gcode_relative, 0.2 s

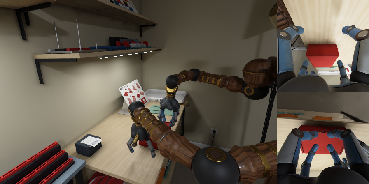R 589 -255 941, 8 -2 -100, 85 52 6, 51, tips 0 -35 179, 34 0 179, 0 35 179, -36 0 179. L 728 -85 888, -11 -37 -92, 87 42 -27, 172, tips 0 90 179, 89 0 179, 0 -101 179, -100 0 179. Base. Camera 664 695 1439, 12 -95 -29, -99 -11 -4

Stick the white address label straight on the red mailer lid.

T1 G91 G1 X5.6 Y-8.5 Z19.9 A-0.3 B0.8 C8.9 S38.4
T1 M100 (thumb) 0.0 0.4 0.0
T1 M100 (index) -1.1 0.0 0.8
T1 M100 (middle) 0.1 -1.5 0.8
T1 M100 (ring) 0.1 0.0 0.7
T2 G91 G1 X8.2 Y3.0 Z26.3 A-0.1 B-1.9 C0.1 S168.7
T2 M100 (thumb) 0.0 -2.3 -0.1
T2 M100 (index) -7.8 0.0 -0.1
M100 (base) -0.3 0.1 0.0
